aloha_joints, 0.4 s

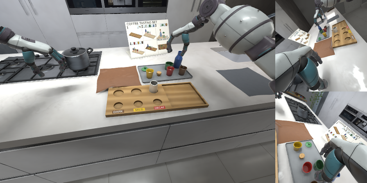R joints 111 39 -59 69 87 -77 -20, 919 -248 1088, -2 0 -100, 69 72 -1, 67, tips 21 14 153, 30 102 155, 6 102 154. L joints 92 70 -43 98 102 -80 -30, 697 424 1079, 0 0 -100, -58 82 0, 64, tips 22 -16 153, 30 -101 154, 6 -100 154. Torso joints 401. Base. Head 0 42. Camera 231 0 1359, 74 0 -67, 0 -100 0
[1.610, 1.228, -0.743, 1.708, 1.786, -1.396, -0.529, 0.54, 0.022, -0.016, 0.153, 0.030, -0.101, 0.154, 0.006, -0.100, 0.154, 1.939, 0.684, -1.023, 1.206, 1.515, -1.351, -0.346, 0.57, 0.021, 0.014, 0.153, 0.030, 0.102, 0.155, 0.006, 0.102, 0.154, 0.401, 0.000, 0.000, 0.000, -0.002, 0.732]

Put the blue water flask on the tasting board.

[1.611, 1.228, -0.742, 1.708, 1.787, -1.397, -0.529, 0.54, 0.022, -0.015, 0.153, 0.030, -0.101, 0.154, 0.006, -0.100, 0.154, 2.016, 0.594, -1.057, 0.917, 1.422, -1.289, -0.325, 0.57, 0.021, 0.015, 0.153, 0.030, 0.102, 0.155, 0.006, 0.102, 0.154, 0.401, 0.000, 0.000, 0.000, -0.003, 0.731]
